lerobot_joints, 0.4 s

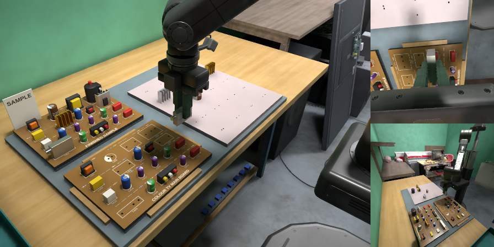R joints -36 38 90 0 52 127, 486 230 885, 0 0 -100, -100 2 0, 14. Torso joints 417. Camera 112 680 1291, 50 -62 -60, -77 -64 1
{"j1.pos": -36.1, "j2.pos": 37.7, "j3.pos": 89.9, "j4.pos": -0.3, "j5.pos": 52.3, "j6.pos": 127.2, "grip.pos": 12, "t1.pos": 416.8}

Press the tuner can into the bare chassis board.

{"j1.pos": -48.5, "j2.pos": 42.3, "j3.pos": 81.3, "j4.pos": 0.1, "j5.pos": 56.3, "j6.pos": 139.3, "grip.pos": 0, "t1.pos": 416.9}
